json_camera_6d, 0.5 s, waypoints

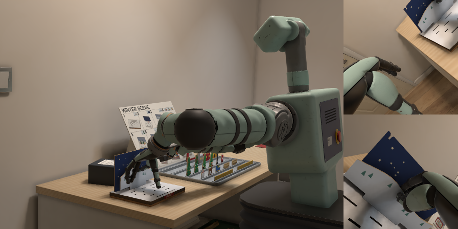R -108 207 1735, -35 89 30, -75 -46 47, 0, tips 16 51 96, 18 61 106, 4 63 105. L -81 200 1429, -3 99 12, 86 9 -51, 81, tips 13 10 103, 18 -89 104, 3 -90 105. Base. Camera 508, 4 -99 -13
{"right": {"position": [-0.108, 0.207, 1.735], "rotation": [-0.557, 0.064, -0.828, -0.753, -0.460, 0.471], "gripper": 0.000, "thumb": [0.016, 0.051, 0.096], "index": [0.018, 0.061, 0.106], "middle": [0.004, 0.063, 0.105]}, "left": {"position": [-0.081, 0.200, 1.429], "rotation": [0.512, -0.090, 0.854, 0.858, 0.092, -0.505], "gripper": 0.081, "thumb": [0.013, 0.010, 0.103], "index": [0.018, -0.089, 0.104], "middle": [0.003, -0.090, 0.105]}, "base": [0.000, 0.000, 0.000]}

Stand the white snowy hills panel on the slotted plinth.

{"right": {"position": [-0.108, 0.210, 1.735], "rotation": [-0.557, 0.064, -0.828, -0.753, -0.460, 0.471], "gripper": 0.000, "thumb": [0.016, 0.053, 0.095], "index": [0.017, 0.058, 0.106], "middle": [0.004, 0.062, 0.105]}, "left": {"position": [-0.081, 0.200, 1.429], "rotation": [0.514, -0.093, 0.853, 0.857, 0.094, -0.506], "gripper": 0.081, "thumb": [0.013, 0.010, 0.103], "index": [0.018, -0.089, 0.104], "middle": [0.003, -0.090, 0.105]}, "base": [0.000, 0.000, 0.000]}
